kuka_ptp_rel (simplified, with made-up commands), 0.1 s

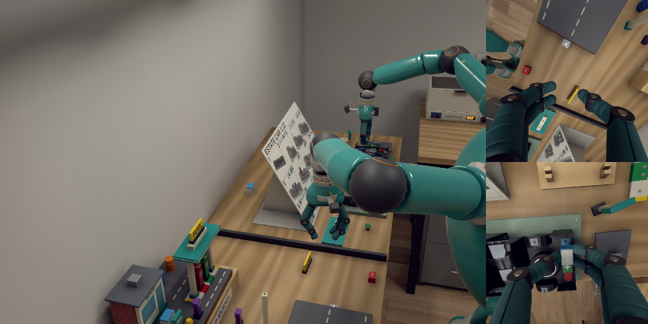R joints 119 78 -119 73 116 -67 86, 564 -449 889, 1 -2 -100, 25 -97 2, 13, tips 0 -15 145, 12 15 146, -12 15 146. L joints 142 94 -117 127 -72 76 92, 385 288 971, 0 0 -100, 78 63 0, 32, tips 0 25 146, 12 -24 146, -12 -24 147. Torso joints 427. Base. Camera -33 1205 1688, 52 -73 -46, -83 -55 -6

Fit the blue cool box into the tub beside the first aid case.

R: PTP_REL {A1 -0.60, A2 -0.36, A3 0.03, A4 0.32, A5 -0.60, A6 1.07, A7 0.21}
R: GRIP(0.0)
L: GRIP(32.5)
